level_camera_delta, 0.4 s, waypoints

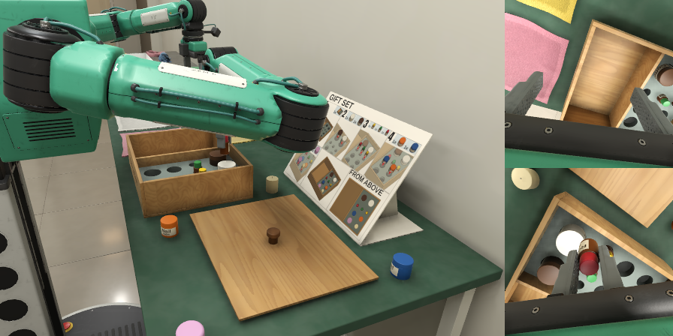R -71 366 951, 1 100 0, -40 0 -92, 25. L -188 265 1272, 0 100 0, 52 0 -85, 110. Base. Camera 544, 1 42 91, 100 -1 0

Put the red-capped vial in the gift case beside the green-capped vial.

R413508584501501500475 L500500500
